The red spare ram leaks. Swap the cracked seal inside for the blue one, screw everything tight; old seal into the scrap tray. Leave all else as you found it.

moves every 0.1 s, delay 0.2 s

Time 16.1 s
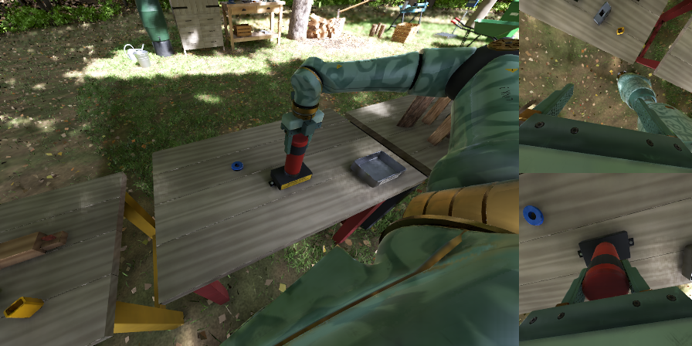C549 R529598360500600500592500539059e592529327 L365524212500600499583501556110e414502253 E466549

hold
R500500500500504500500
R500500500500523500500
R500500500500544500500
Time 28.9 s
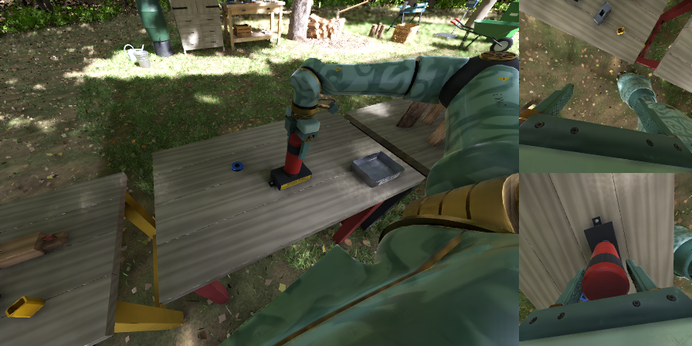C549 R529598360500600500525500403072e592532327 L365525213500600499583501556110e414503254 E466549

R500499500500557499500
R500500499500557500500
R500500499501557500500e502501499
R501499499501557500500
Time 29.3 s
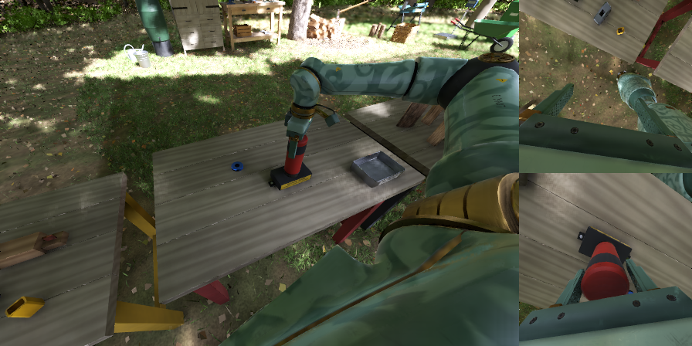C549 R529598360500600500437500422072e592534327 L365525213500600499583501556110e414502254 E466549

R500499500500557500500
R500500500500557500500
R500500500500556499500
R500499499500556499500
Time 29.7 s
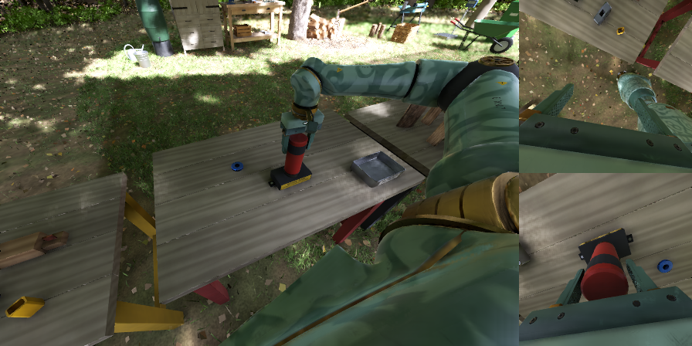C549 R529598360500600500401500483072e593534327 L365525213500600499583501556110e414503254 E466549

R500499500500557500500e500499500
R501500499500553500474
R501499500501534500500
R499500500501513500500
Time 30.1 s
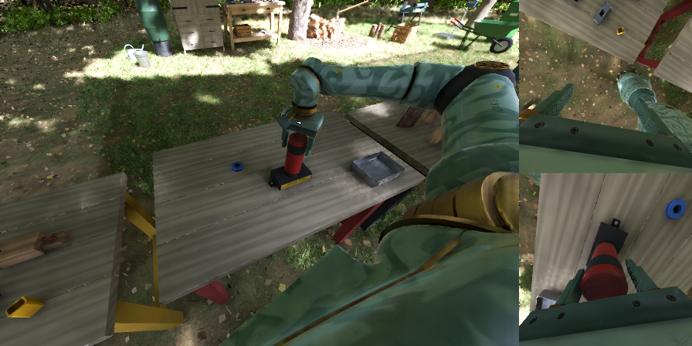C549 R529598360500600500421500561072e593536327 L365525213500600499583501556110e414503254 E466549

hold
R500499500500496500500
R500499500500476500500
R500498500500456500500
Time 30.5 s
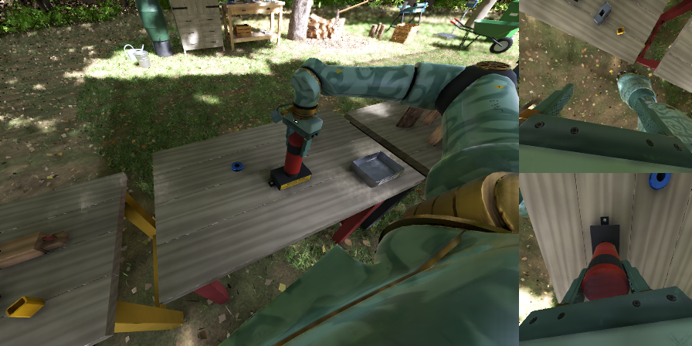C549 R529598360500600500443500582059e593536327 L365525213500600499583501556110e414503254 E466549

R499498500500445500500
R499497500500443500500
R499496500500443500500
R499496500500443500500
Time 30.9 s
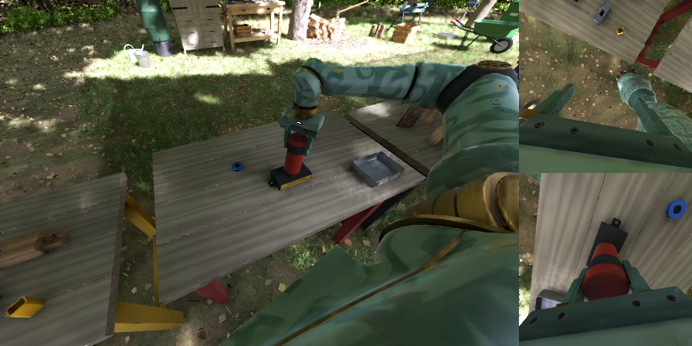C549 R529598360500600500409500542059e593536327 L365525213500600499583501556110e414503254 E466549

R499495500500443500500e498493501
R499494500500443500500
R499494500500443500500
R498493500500443500500
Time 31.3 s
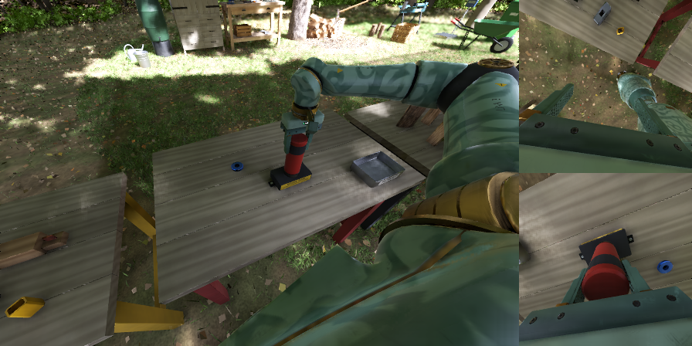C549 R529598360500600500407500462059e593534327 L365525213500600499583501556110e414503254 E466549

R498493500500443500500
R498492500500443500500
R498492500499443500500e498493501
R498492500499443500500e497491502
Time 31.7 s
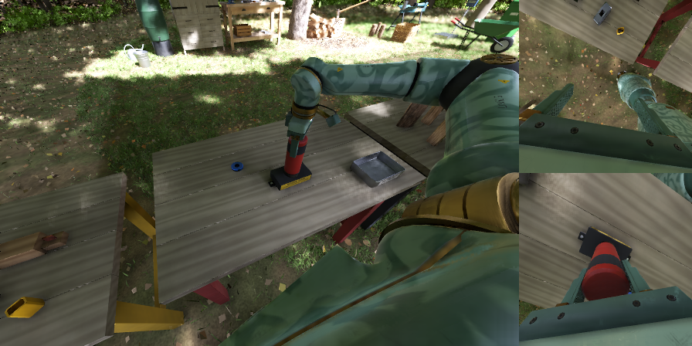C549 R529598360500600500465500406059e593533327 L365525213500600499583501556110e414503254 E466549

R498492499499443500500e498492501
R498492499499443500500e498494501
R498492499499443500500e498494501
R498492499499443500500e497495502
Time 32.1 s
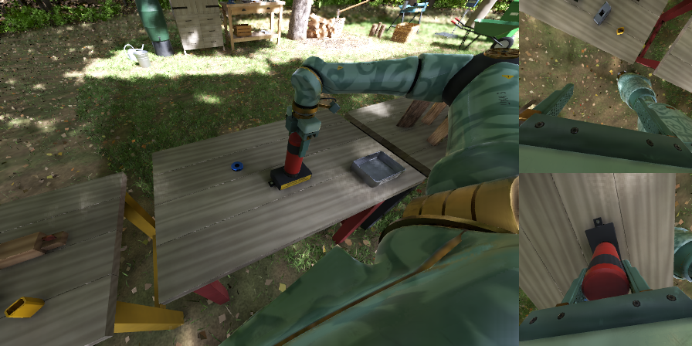C549 R529597360500600501554500416059e593531326 L365524213500600499583501556110e414502253 E466549

R498492499499443500500e497495502
R498492499499443500500e497494501
R498491499499444500500e497492501 Le500500500
R499490499500447500500
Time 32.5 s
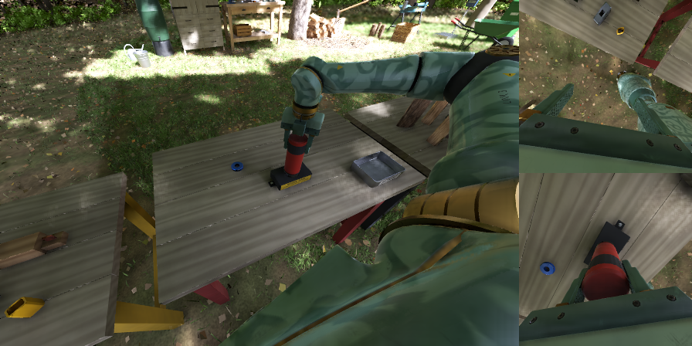C549 R529598360500600500599500483059e592530326 L365525213500600499583501556110e414503254 E466549

R499490499500466500500
hold
hold
R499497499500500500500
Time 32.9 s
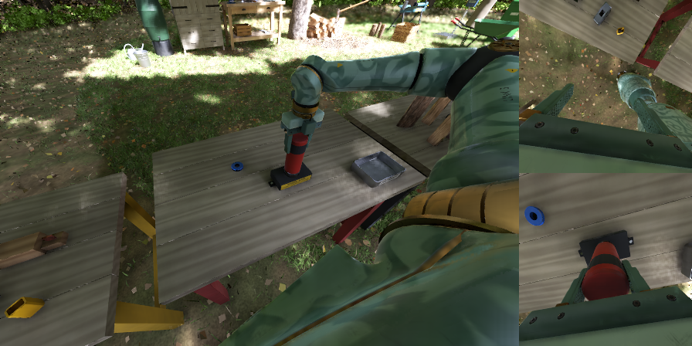C549 R529597360500600500591500541059e592529326 L365525213500600499583501556110e414502253 E466549

R499496499500501500500
R500489499500507500500
R500480499501516500500
R500467499501530500500
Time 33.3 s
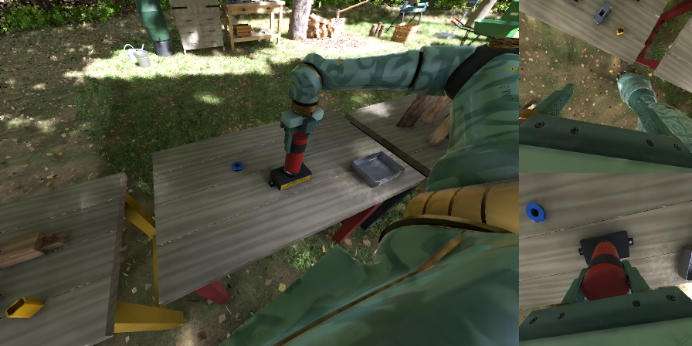C549 R529596360501600500591500542059e592528327 L365525213500600499583501556110e414503254 E466549

R500453499500543500500
R499444499500551500500
R499443499501555500500
R500449501501557500500e496484498
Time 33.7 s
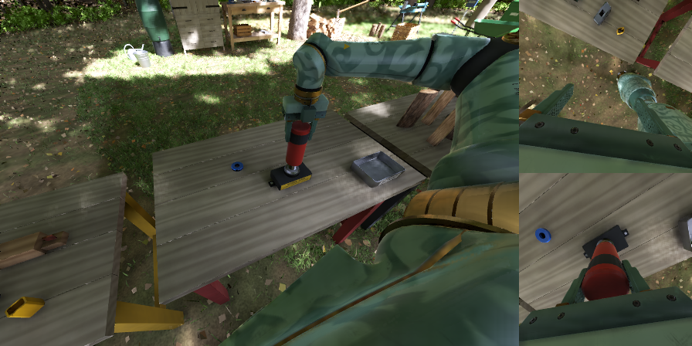C549 R529581360500600499600499493059e592524326 L365525213500600499583501556110e414503254 E466549

R500457506501557500500e494484499
R500474514500557500500e492490502
R500492523500556500500e489497506
R502513532500556500500e488506509
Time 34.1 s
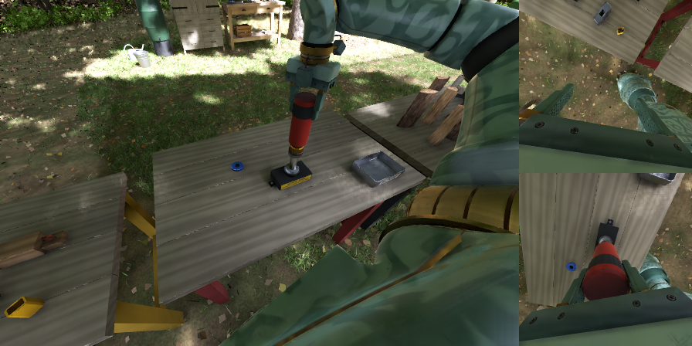C549 R529564361500600500571500429059e591519325 L365525213500600499583501556110e414502254 E466549

R502525537501556500500e486510511
R503532538501556499500e484512512
R502533535501556499500
R502535531501556499500
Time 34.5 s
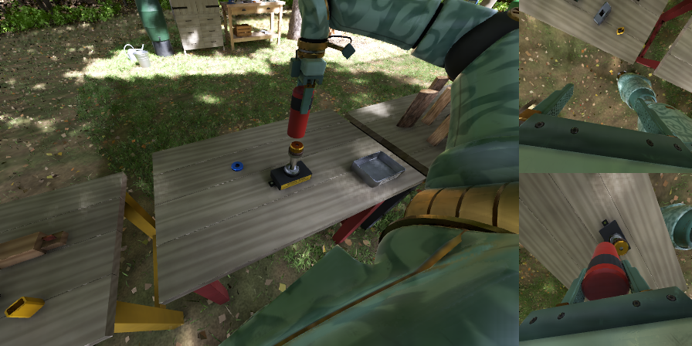C549 R530570376500600499486499401059e584522330 L365525213500600499583501556110e414502254 E466549

R502538526501556500500
R502540522501556500500
R501542517500556499500
R501543512500555499500
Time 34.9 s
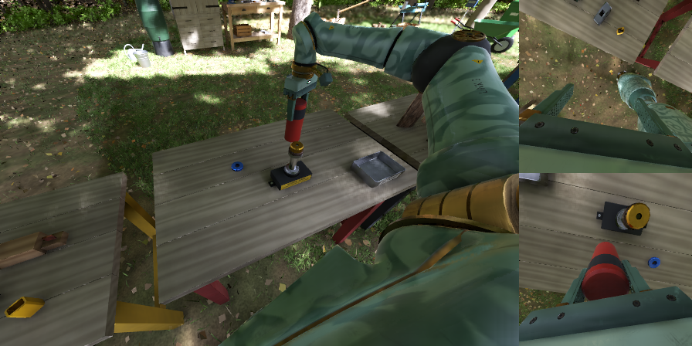C549 R531587389500600500418500443059e578531334 L365525213500600499583501556110e414502254 E466549

R501542507500551499500
R501533503501541500500
R500524500501528500500
R500514499500515500500
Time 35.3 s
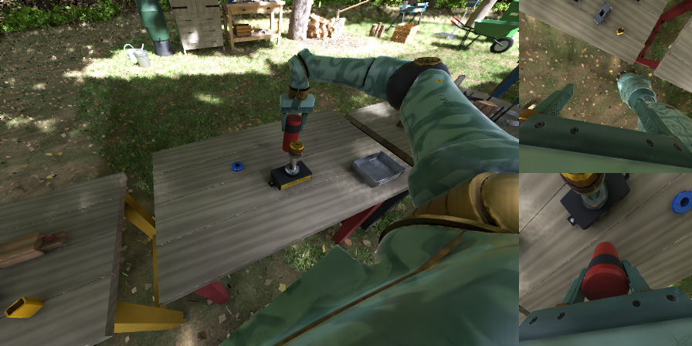C549 R531604394500600500400500508059e574538336 L365525213500600499583501556110e414502254 E466549

R500507499
R500503499
hold
hold
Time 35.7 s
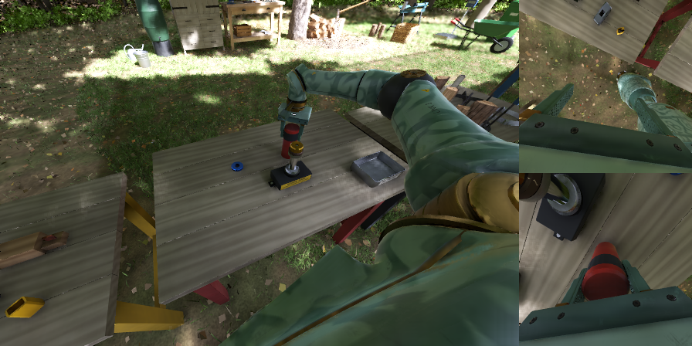C549 R531611395500600500406500535059e573542337 L365525213500600499583501556110e414502254 E466549

R501505500499499500513
hold
hold
hold
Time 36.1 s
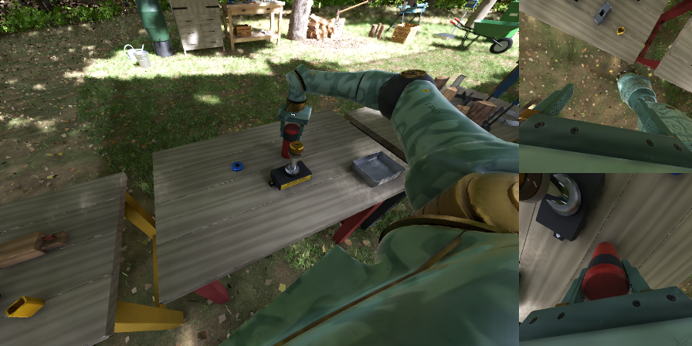C549 R531612395500600500406500535061e572542337 L365525213500600499583501556110e414503254 E466549

R501498498500501500500
R501491498500507500500
R500481500500515500500
R500464500500529500500
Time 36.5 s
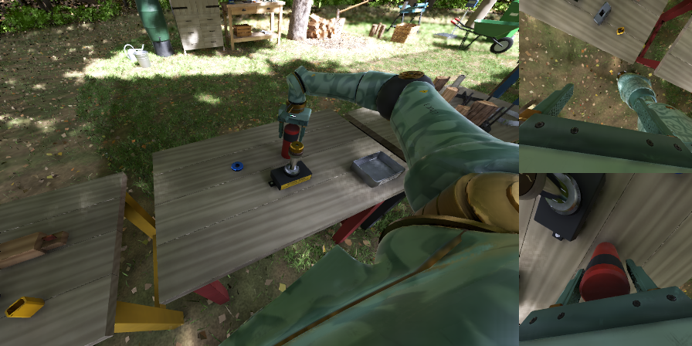C549 R531613394501600500406501535072e572543337 L365525213500600499583501556110e414502254 E466549

R500451498500542500500
R500448489500551500500e512478495
R499456478500555499504e516480493
R499474461500556499500e527492488
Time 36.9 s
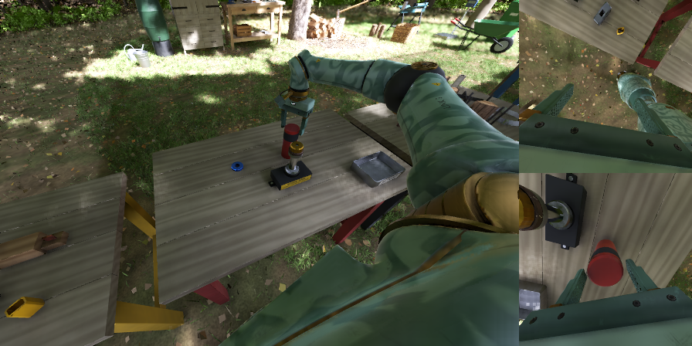C549 R531599394500600500427500568072e574538336 L365525213500600499583501556110e414502254 E466549

R499490447500555499500
R499500440499552500500
R498503443499547500503
R498504456499536500500
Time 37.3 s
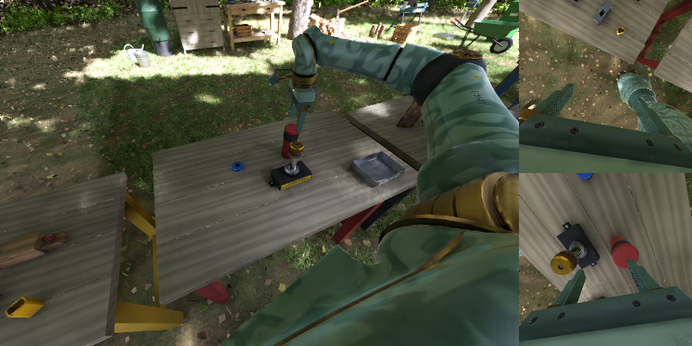C549 R530587380500600501498499600076e585534332 L365525213500600499583501556110e414503254 E466549

R499503472499523500500
R500502485499511500500
hold
hold
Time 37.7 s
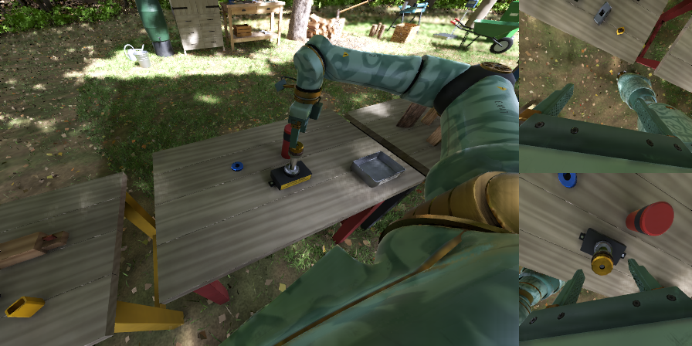C549 R529589361500600501551499586079e594537327 L365525213500600499583501556110e414503254 E466549

hold
hold
R499508500500505500495
R499515501500510500483
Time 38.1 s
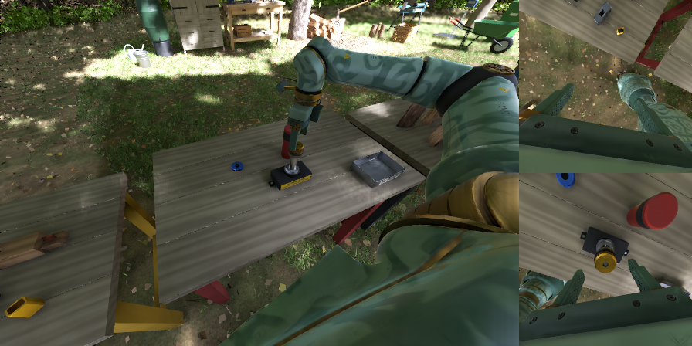C549 R529589360500600500552500585079e594537327 L365525213500600499583501556110e414503254 E466549

R499518501500513500500
R500515500500512500500
R500508499500507500500
hold
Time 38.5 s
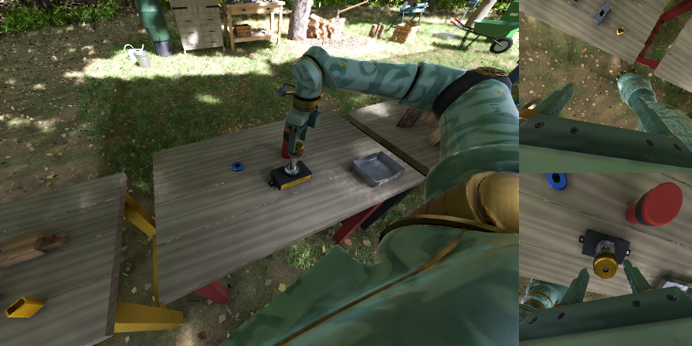C549 R529595360500600500564500577062e593539327 L365525213500600499583501556110e414502254 E466549

R500499500
R500499500500500500468
hold
hold
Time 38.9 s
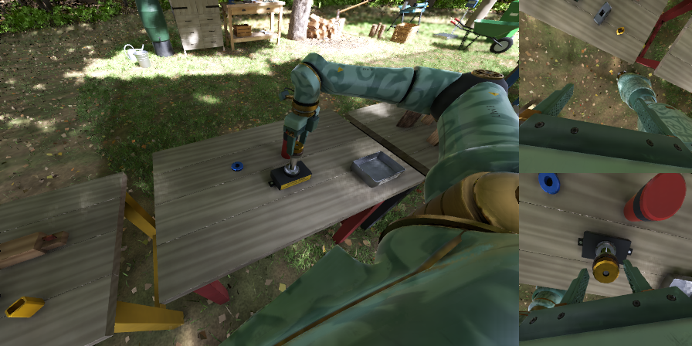C549 R529596360500600500567500575062e593539327 L365525213500600499583501556110e414502254 E466549

hold
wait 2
R500500499500475501500
R500499499500450501500
R500499499499440500500
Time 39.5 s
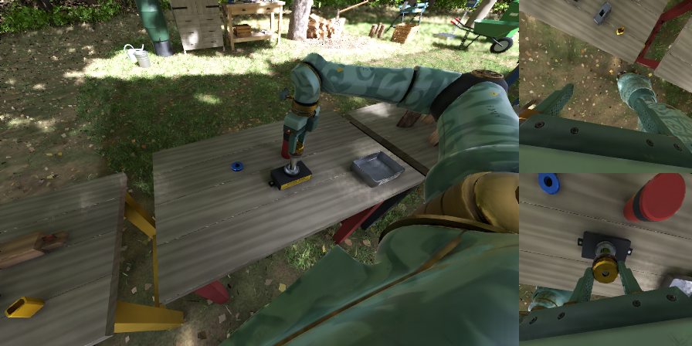C549 R529596360501600500567500574043e593539327 L365525213500600499583501556110e414503254 E466549

R500499500499439500500e500494500
R500499500499439500500
R500499500499439500500
R500500500499439500500
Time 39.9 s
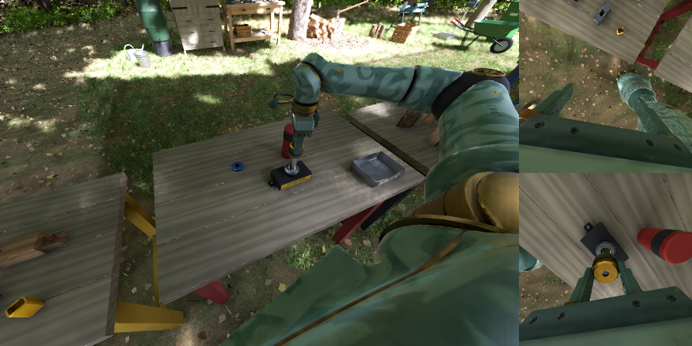C549 R529596360500600500483500599043e593538327 L365525213500600499583501556110e414503254 E466549

R500500501499439500500
R500500501500439500500
R500500501500439500500e500494500
R500500501500438500500
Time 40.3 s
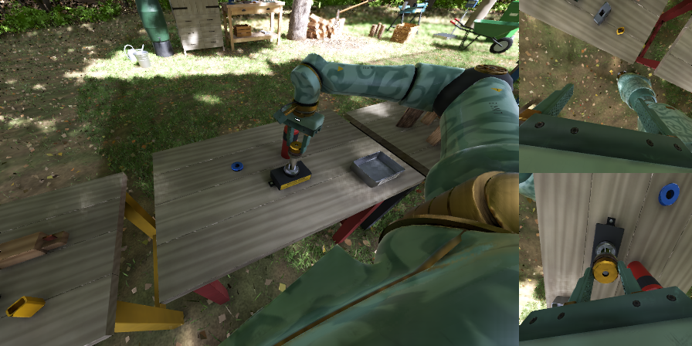C549 R529596360500600500419500559043e593537327 L365525213500600499583501556110e414503254 E466549

R499500501500438501500
R499500501500439501500
R499500501500439501500
R499500501500438501500
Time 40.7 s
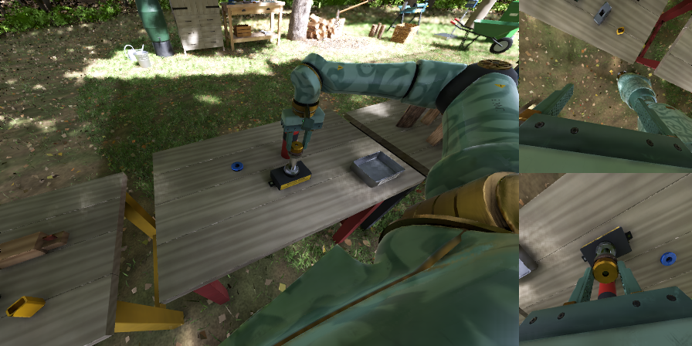C549 R529596360501600500407501464043e593535327 L365525213500600499583501556110e414503254 E466549

R498500501499438501500
R498500501499439501500e499494501
R498500501499439501500
R498500500499439501500
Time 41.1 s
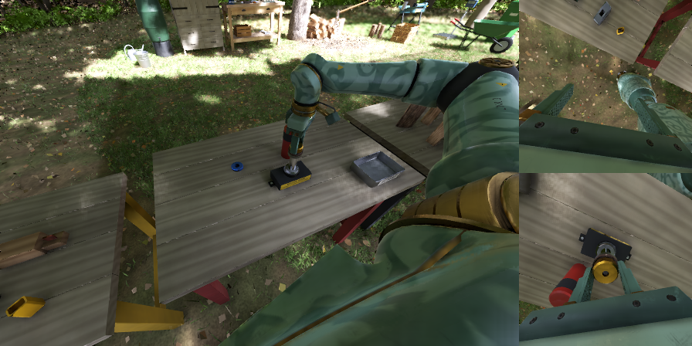C549 R529596360501600500470501405043e592534327 L365525213500600499583501556110e414503254 E466549

R498500500499438501500
R498500500499438501500
R498500499499439501500
R498500499499439500500e498494501
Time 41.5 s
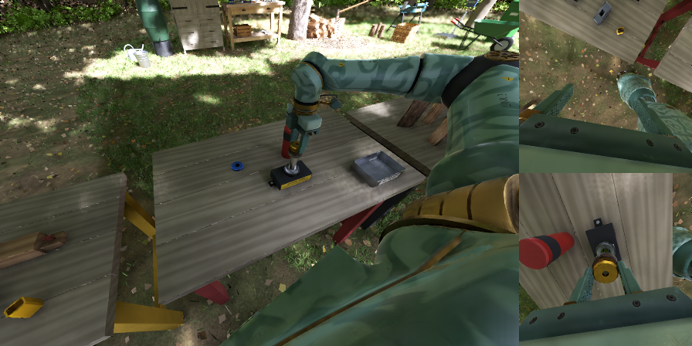C549 R529595360501600501545500411043e593532327 L365524213500600499583501556110e414502254 E466549

R498500499499439500500
R498500499499439500500
R499500499499443500500
R499500499499463500500
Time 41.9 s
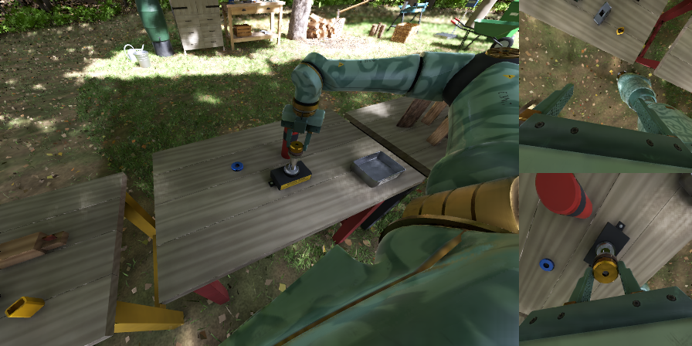C549 R529596361500600501598500479043e592531327 L365525213500600499583501556110e414503254 E466549

R499500499499485500500
hold
hold
R499500499500501500513
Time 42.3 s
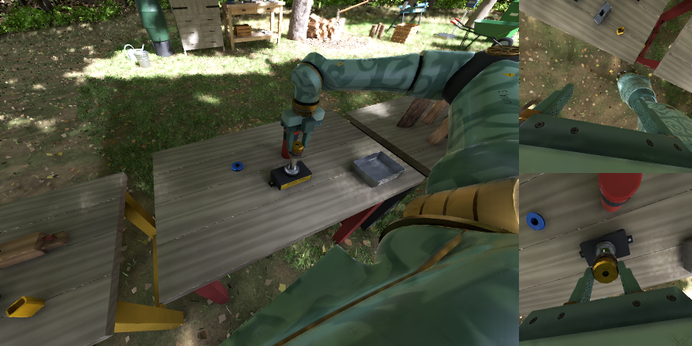C549 R529596361500600500594500533043e592531327 L365525213500600499583501556110e414503254 E466549

hold
hold
hold
R501499499500504500500
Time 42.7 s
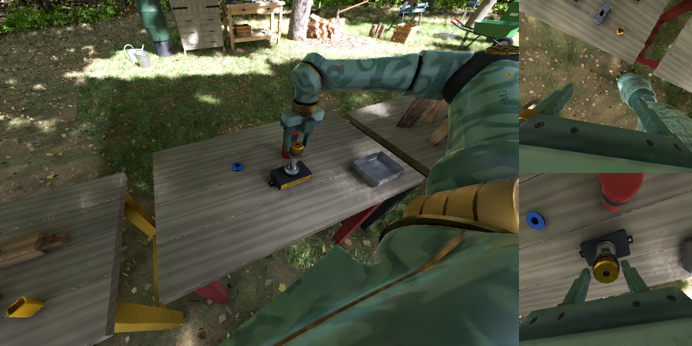C549 R529596361500600500594500533056e592531327 L365525213500600499583501556110e414503254 E466549

R500499499500525500500
R500500500500547500500
R500500500500559500500e500500501
R501500500500561500500
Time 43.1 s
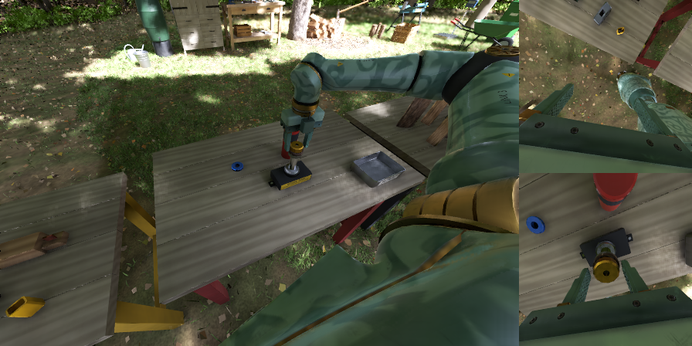C549 R529596360500600500600500510056e592531327 L365525213500600499583501556110e414503254 E466549

R500499499500561500500
R500499499500561499500
R500500500501561499500
R501500500501561500500
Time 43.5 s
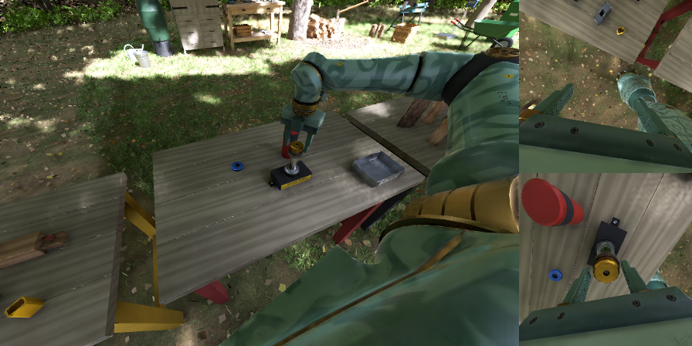C549 R529596360500600499571500430056e592532327 L365525213500600499583501556110e414502254 E466549

R501499499500561500500
R500499499500561500500
R500500500500561499500e499500501
R500500500501561499500
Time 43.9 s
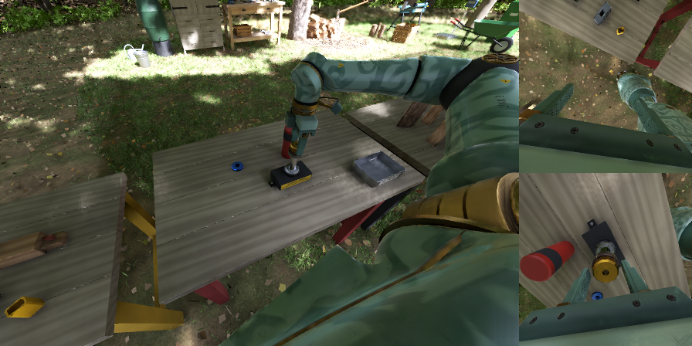C549 R529596360500600499490499400056e593534327 L365525213500600499583501556110e414502254 E466549

R500499500501561500500
R501500499500561500500
R501500499500561500500
R500499500501561499500
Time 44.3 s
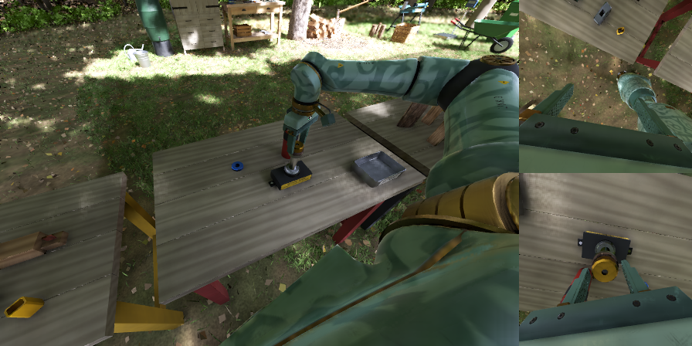C549 R529595360500600500423500436056e593534327 L365524213500600499583501556110e414502254 E466549

R500499500501561499500e500500500
R500500499500561500500
R500499500500561500500
R500500500500561500500
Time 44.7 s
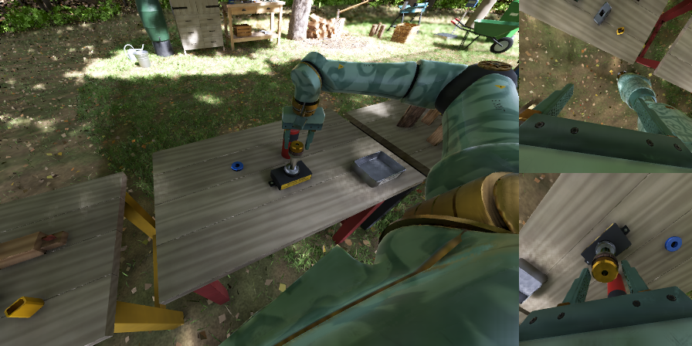C549 R529596360501600500402501519056e593536327 L365525213500600499583501556110e414502254 E466549

R500500500500561500500
R500500499500557500474
R500499499500536499500
R500499500501514500500
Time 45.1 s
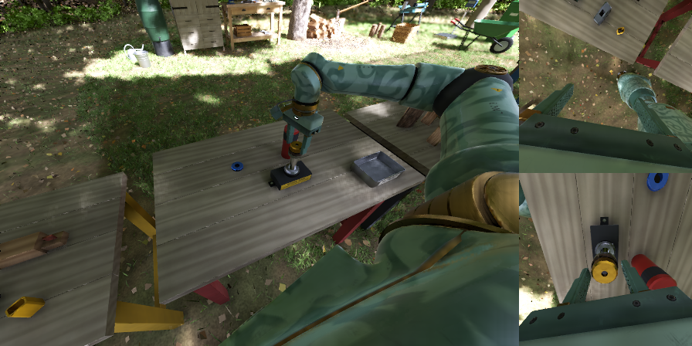C549 R529596361500600500452500588056e593537327 L365525213500600499583501556110e414503254 E466549

hold
R500499500500496500500
R500499500500474500500
R500499500500452500500e500494500
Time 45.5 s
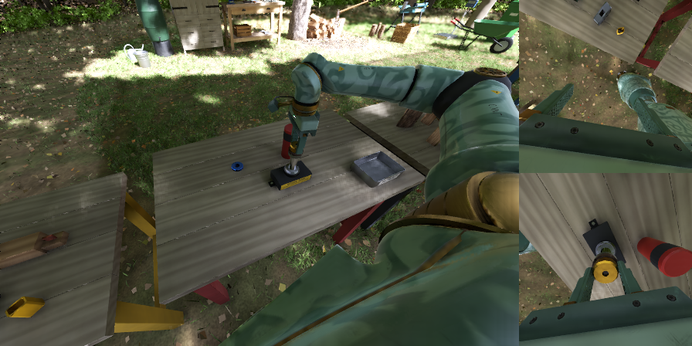C549 R529596360500600500484500599043e593538327 L365525213500600499583501556110e414503254 E466549

R500499500500441500500
R500499500500439500500
R500499501500438500500
R499499501500438500500
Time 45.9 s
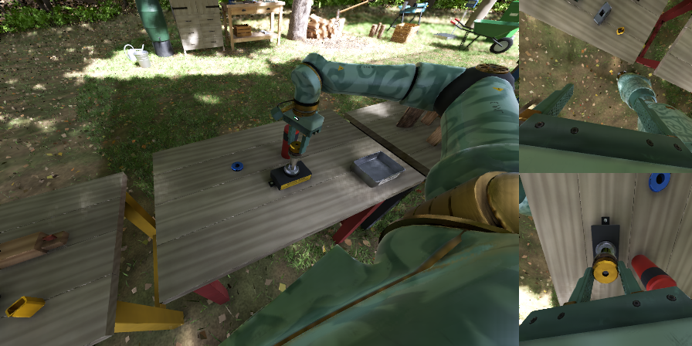C549 R529596360500600500425500566043e593537327 L365525213500600499583501556110e414503254 E466549

R499499501500438501500
R499499501500438501500e500494500
R499499501500438501500
R499499501500438501500
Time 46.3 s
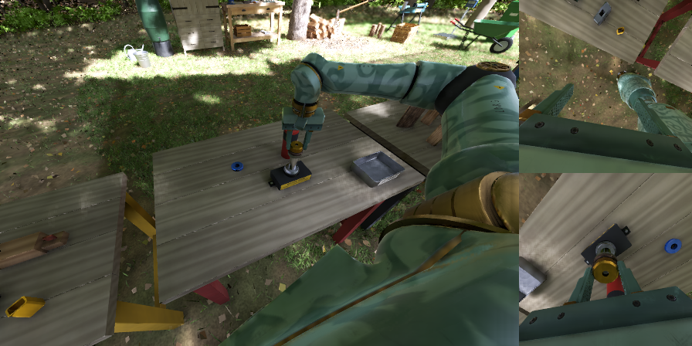C549 R529596360500600500400500494043e593536327 L365525213500600499583501556110e414503254 E466549

R499499501499438501500
R499499500499438501500
R499499500499438501500
R499499500499438501500
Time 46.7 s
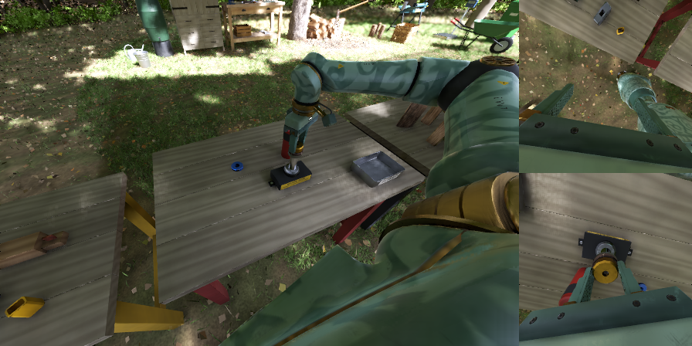C549 R529596360501600500452500412043e593534327 L365525213500600499583501556110e414502254 E466549

R498499500499438501500e500494500
R498499500499438501500
R498499500499438501500
R499499500499438501500
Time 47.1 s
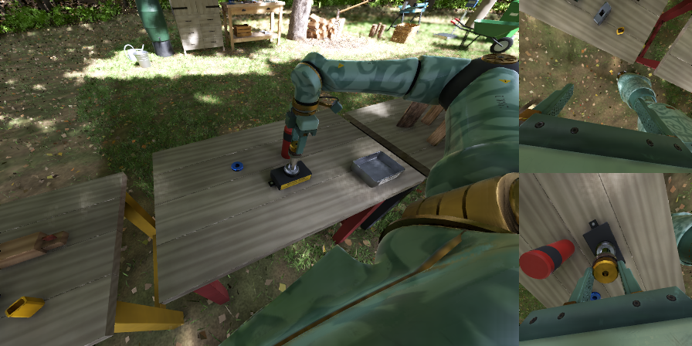C549 R529596360501600500539500408043e592532327 L365525213500600499583501556110e414503254 E466549

R499499500499438500500
R499499500499438500500
R499499499500438500500e498494501
R499499499500442500500
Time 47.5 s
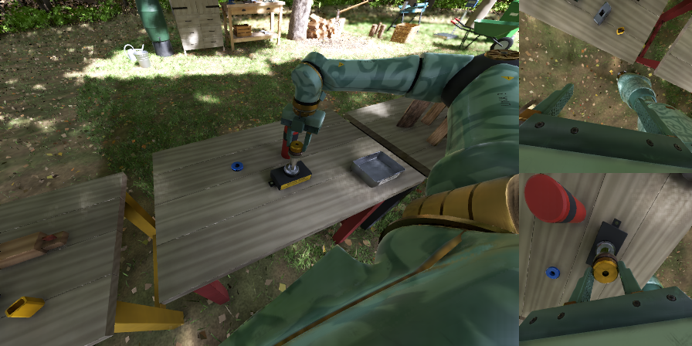C549 R529596360500600500593500463043e593532327 L365525213500600499583501556110e414503254 E466549

R499499499500463500500
R499499499500486500500
hold
hold
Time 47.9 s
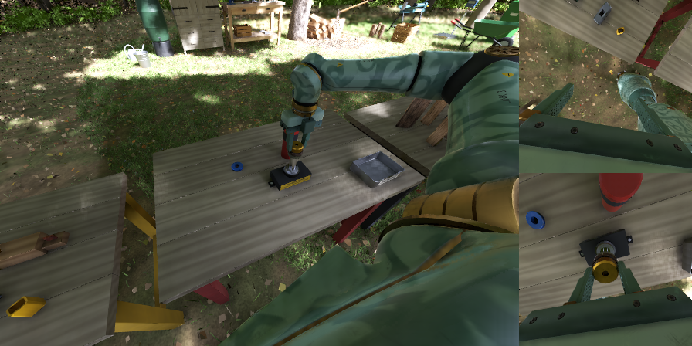C549 R529596361500600500593500538043e592531327 L365525213500600499583501556110e414503254 E466549

R499499499500500500513
hold
hold
R500500500
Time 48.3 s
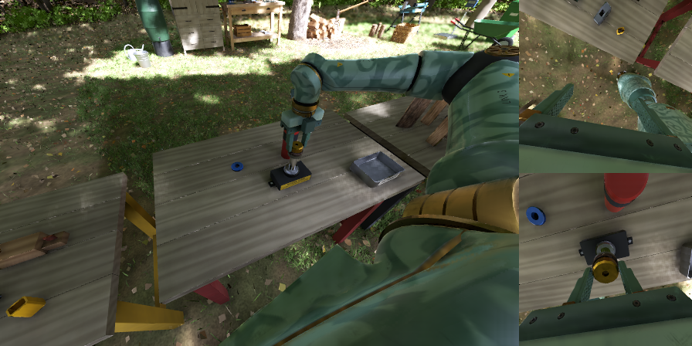C549 R529596361500600500592500539056e592531327 L365525213500600499583501556110e414503254 E466549

R501500500500504500500
R500500500500525500500
R500500499500548500500
R500500499500559500500
